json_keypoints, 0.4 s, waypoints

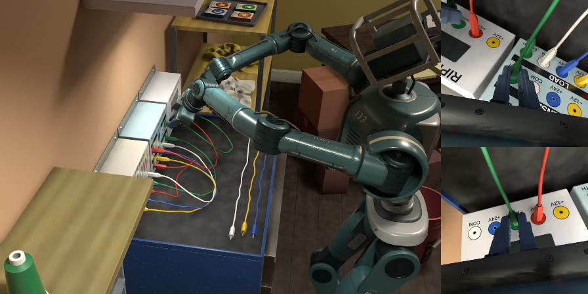R 671 -219 94, 60 3 -80, 0 100 4, 13. L 677 -76 134, 57 -28 -78, 1 94 -33, 13. Base. Camera 319 1377 1082, 11 -81 -57, -99 -15 3
{"right": {"points": [599.9, -223.0, 190.0, 671.5, -235.1, 93.0, 671.4, -202.4, 94.4]}, "left": {"points": [608.7, -42.9, 226.7, 677.0, -60.4, 128.3, 676.8, -91.3, 139.1]}, "base": [0.0, 0.0, 0.000]}

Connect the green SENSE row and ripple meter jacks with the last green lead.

{"right": {"points": [612.8, -224.1, 185.9, 687.5, -230.6, 91.7, 687.6, -210.1, 92.5]}, "left": {"points": [626.0, -39.2, 222.7, 697.0, -61.7, 128.1, 697.0, -80.5, 134.7]}}
